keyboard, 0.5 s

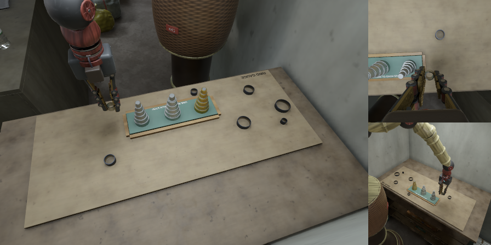R -204 479 390, -1 100 -1, -96 -1 -29, 21. Camera 635, 2 83 56, 100 -3 0

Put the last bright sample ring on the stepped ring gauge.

> d109 r19 w35 x9
